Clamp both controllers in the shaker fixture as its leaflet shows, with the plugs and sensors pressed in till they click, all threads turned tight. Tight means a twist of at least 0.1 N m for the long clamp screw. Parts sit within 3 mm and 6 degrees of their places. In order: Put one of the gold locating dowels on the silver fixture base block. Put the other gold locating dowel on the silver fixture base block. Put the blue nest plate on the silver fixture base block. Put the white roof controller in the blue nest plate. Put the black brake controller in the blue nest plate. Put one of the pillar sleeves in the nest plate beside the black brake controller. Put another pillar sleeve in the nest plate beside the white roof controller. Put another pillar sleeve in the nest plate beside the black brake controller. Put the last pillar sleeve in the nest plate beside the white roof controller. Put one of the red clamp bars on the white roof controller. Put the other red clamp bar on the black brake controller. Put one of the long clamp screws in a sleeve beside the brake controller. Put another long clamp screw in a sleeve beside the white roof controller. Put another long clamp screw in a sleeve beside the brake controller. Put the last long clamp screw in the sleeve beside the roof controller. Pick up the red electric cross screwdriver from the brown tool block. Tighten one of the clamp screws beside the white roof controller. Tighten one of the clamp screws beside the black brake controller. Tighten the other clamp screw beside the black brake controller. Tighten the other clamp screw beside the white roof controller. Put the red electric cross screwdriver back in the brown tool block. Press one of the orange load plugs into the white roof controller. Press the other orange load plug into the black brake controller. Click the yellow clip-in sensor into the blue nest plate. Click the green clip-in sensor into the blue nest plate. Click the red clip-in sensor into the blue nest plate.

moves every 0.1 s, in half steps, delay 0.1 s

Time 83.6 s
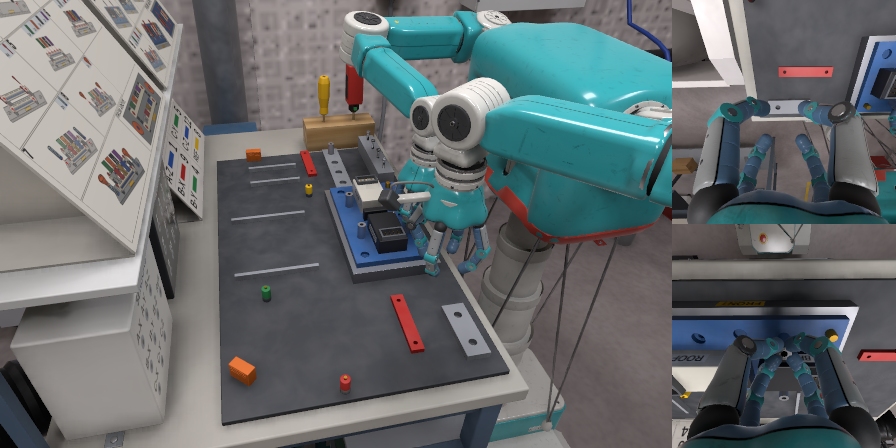C537 R533637441490599497445492417008t500490621i510500621m500512621r489500621e510572508 L533609376500600500418500557044t500529623i528500623m500472623r472500623e589552330

R494500499503500490500
hold
hold
hold
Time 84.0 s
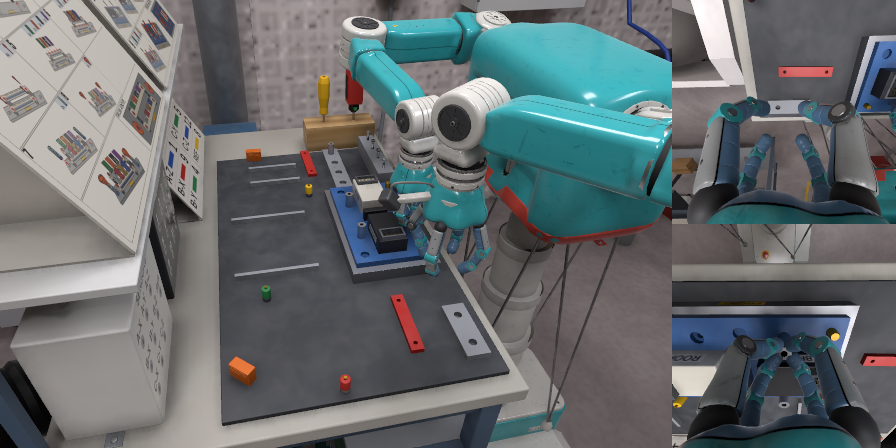C537 R532638440501600500444500417008t500490621i510500621m500512621r489500621e509574509 L533609376500600500418500557044t500529623i528500623m500472623r472500623e589552330

R503500500t500514491i480500487m500481488r519500488
Rt500501500i499500500m500499500r501500500
Rt500499500i501500500m500501500r499500500
R503498500t500498500i502500500m500502500r498500500
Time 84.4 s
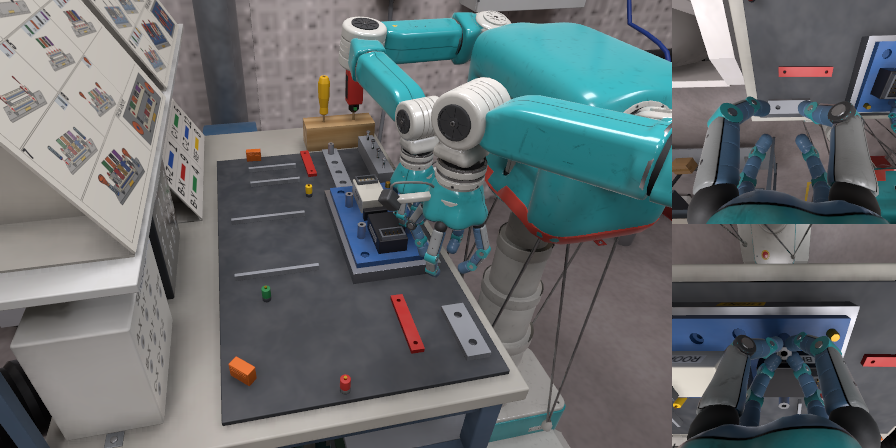C537 R532638440500600500444500417010t500489622i511500622m500512621r488500621e509574509 L533609376500600500418500557044t500529623i528500623m500472623r472500623e589552330

R504498502t500497499i503500499m500503499r497500499
R506498501t500493500i507500500m500506500r494500500
R506494501t500492501i508500501m500508501r492500501
R506492501m500505501r495500501
